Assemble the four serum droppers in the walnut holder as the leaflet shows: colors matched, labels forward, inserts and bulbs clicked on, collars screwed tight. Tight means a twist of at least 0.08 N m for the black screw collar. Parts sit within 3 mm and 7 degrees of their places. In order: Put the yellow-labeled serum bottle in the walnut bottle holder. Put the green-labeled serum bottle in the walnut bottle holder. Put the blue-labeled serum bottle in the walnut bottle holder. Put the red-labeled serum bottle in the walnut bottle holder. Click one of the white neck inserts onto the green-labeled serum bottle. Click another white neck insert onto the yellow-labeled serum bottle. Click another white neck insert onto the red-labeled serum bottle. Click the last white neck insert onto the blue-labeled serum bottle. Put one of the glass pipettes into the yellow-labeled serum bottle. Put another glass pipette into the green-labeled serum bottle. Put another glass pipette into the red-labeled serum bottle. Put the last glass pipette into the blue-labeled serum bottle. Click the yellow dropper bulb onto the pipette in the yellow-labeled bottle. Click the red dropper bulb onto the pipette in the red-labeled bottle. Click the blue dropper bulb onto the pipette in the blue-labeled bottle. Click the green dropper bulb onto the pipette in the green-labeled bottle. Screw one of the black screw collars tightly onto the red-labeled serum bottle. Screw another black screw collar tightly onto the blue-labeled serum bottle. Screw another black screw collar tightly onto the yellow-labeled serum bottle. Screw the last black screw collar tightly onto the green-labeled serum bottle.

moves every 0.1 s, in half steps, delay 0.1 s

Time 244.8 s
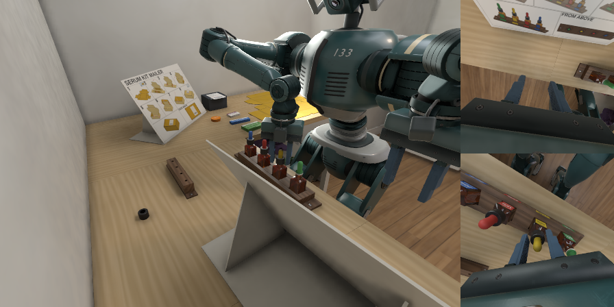C530 R535596401500600500597500476034e488518455 L575570333500600500451500587047e647534322

R500500500499396502500
R500500500500396500500e500504500
R500500500502396501500
R500500500502398501500
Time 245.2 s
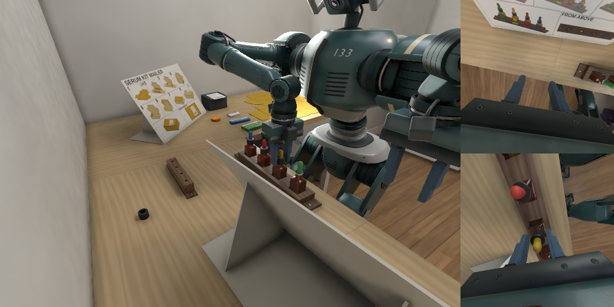C530 R536596401500600500586500551034e487520456 L575570333500600500451500587047e647534322

R500500500500398500500
R500500500500396500500
R500500500500396500500
R500500500500396500500
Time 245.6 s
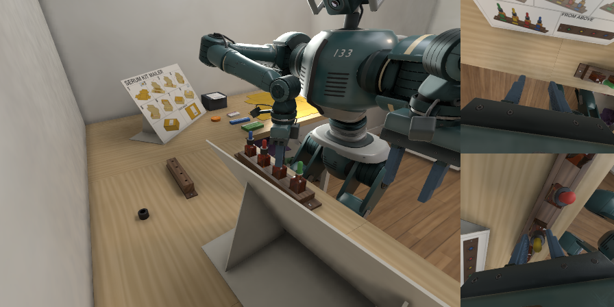C530 R535596401500600500525500597034e487522456 L575570333500600500451500587047e647534322

R498500499500396500500
R500500500502396501500e501498498
R500500500502396501500
R500500500500396500500
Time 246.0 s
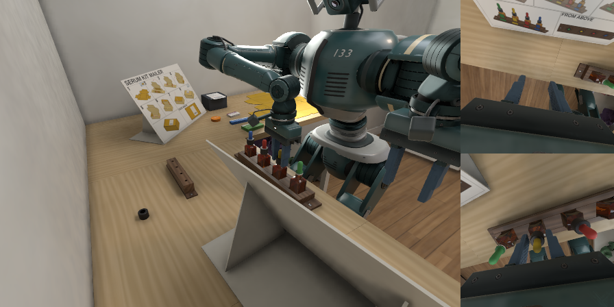C530 R535596401500600500450500587034e486524456 L575570333500600500451500587047e647534322

R500500500500398500500
R499502502500398500500
R500502500500396500500
R500500500499398502500
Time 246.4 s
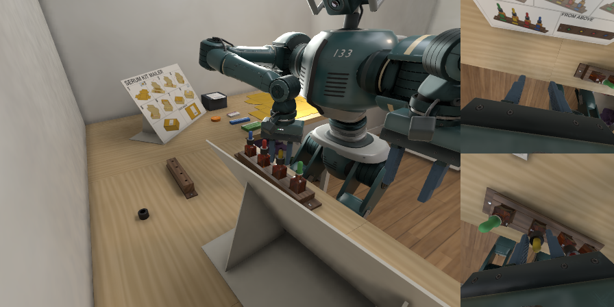C530 R535596401500600500404500527034e486525456 L575570333500600500451500587047e647534322

R500500500499404502500
R500500500502418501500
R500500500502452501500
R500500500500482500500e500494500
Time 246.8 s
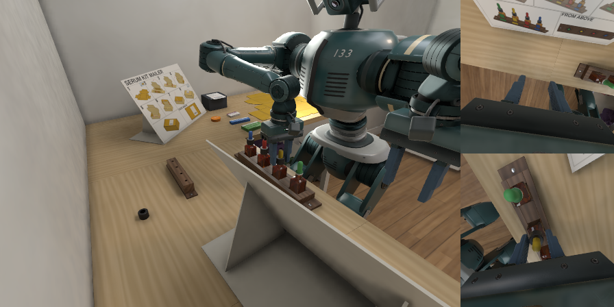C530 R535596401500600500409500458034e486527456 L575570333500600500451500587047e647534322

R500500500
R500500500500500500480
hold
hold
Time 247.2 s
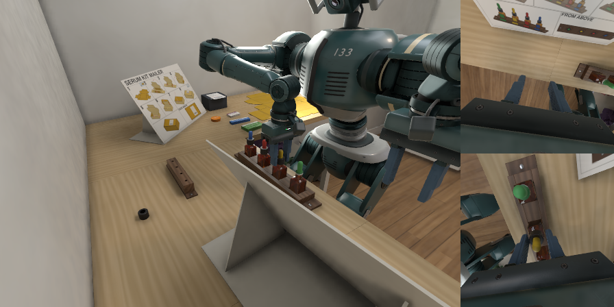C530 R535596401500600500413500451034e486526456 L575570333500600500451500587047e647533322

hold
hold
hold
R500500500500536500500
R500500500500572500500
